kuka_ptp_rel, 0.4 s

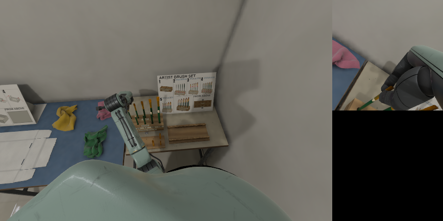R joints -71 21 99 -21 -82 26, 338 577 974, 9 5 -99, 75 66 10, 0, tips 19 46 149, 22 64 151, 8 53 79, -13 50 71. Torso joints 707. Base. Head 40 54. Camera 86 47 1677, 45 37 -81, 64 -77 0

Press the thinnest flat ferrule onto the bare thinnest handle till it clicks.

PTP_REL {A1 0.00, A2 0.33, A3 0.44, A4 0.04, A5 -0.72, A6 -0.28}
